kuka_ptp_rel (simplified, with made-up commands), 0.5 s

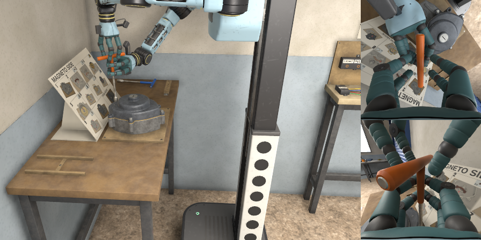R joints 57 44 -104 83 46 40 106, 518 -47 1091, 45 89 1, 89 -45 -1, 0, tips 18 -5 130, 19 5 131, -19 6 130, -19 -4 131. L joints 92 -3 -103 59 -81 80 -167, 512 -58 1147, -1 0 -100, -66 75 1, 34, tips 18 25 131, 19 -25 131, -19 -25 131, -19 24 131. Torso joints 924. Base. Camera 156 1165 1520, 5 -88 -47, -100 -6 0

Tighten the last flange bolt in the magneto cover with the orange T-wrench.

R: SET_thumb({thumb_x 0.0, thumb_y -3.1, thumb_z 1.2})
R: SET_index({index_x 0.0, index_y 3.8, index_z 2.6})
R: SET_middle({middle_x 0.0, middle_y 4.2, middle_z 2.5})
R: SET_ring({ring_x 0.0, ring_y -4.3, ring_z 3.1})
L: PTP_REL {A1 0.79, A2 0.22, A3 0.47, A4 0.44, A5 0.37, A6 0.71, A7 0.17}
L: GRIP(40.9)
